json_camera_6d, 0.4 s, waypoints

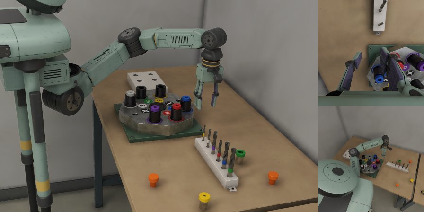R 175 -13 1490, -6 89 45, -96 8 -29, 50. Base. Camera 787, 5 -89 -44
{"arm": {"position": [0.175, -0.013, 1.490], "rotation": [0.290, 0.445, -0.847, -0.955, 0.077, -0.286], "gripper": 0.050}, "base": [0.000, 0.000, 0.000]}

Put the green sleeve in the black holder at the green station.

{"arm": {"position": [0.257, 0.078, 1.391], "rotation": [0.289, 0.442, -0.849, -0.956, 0.083, -0.282], "gripper": 0.050}, "base": [0.000, 0.000, 0.000]}
